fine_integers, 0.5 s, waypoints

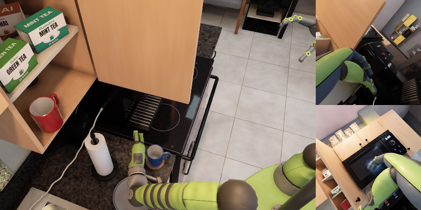R 338 -111 740, 20 98 -7, 89 -15 43, 118, tips 15 -28 141, 23 110 144, 6 110 144. L 489 441 334, 77 -24 -59, -50 36 -79, 32, tips 15 -17 147, 23 -64 144, 6 -64 144. Camera -51 650 1308, 54 -31 -78, -51 -86 -1
33766,-11061,74045,-11942,-15235,-16164,11810,1507,-2774,14082,2316,11015,14384,617,11043,14375,48874,44085,33436,-12105,20327,-8953,3243,1472,-1688,14660,2274,-6428,14382,566,-6434,14381

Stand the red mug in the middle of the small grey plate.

33755,-11090,74047,-11940,-15235,-16169,11810,1507,-2774,14082,2316,11015,14384,617,11042,14376,55244,54783,50129,-15447,16480,-6947,3253,1440,-1603,14659,2276,-6422,14385,567,-6427,14385
